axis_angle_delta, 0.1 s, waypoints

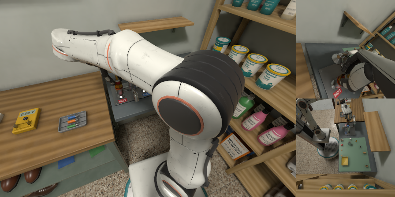R 557 150 992, 3 -6 -100, 60 -80 7, 23, tips 21 44 177, 34 88 178, 9 90 178, -14 57 94, -30 56 84. Base. Head -17 49. Camera 17 135 1416, 63 -20 -75, -30 -96 0

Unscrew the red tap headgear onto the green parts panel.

position: -0.9 -0.8 0.0; rotation: 0.81 -0.51 0.28 0.5; gripper: 2.2; thumb: 0.0 0.1 0.0; index: -0.1 0.0 0.0; middle: 0.0 0.0 -0.1; ring: 0.0 0.0 0.0; little: 0.0 0.0 0.0
base: 0.0 0.0 0.0
head: 0.5 0.3
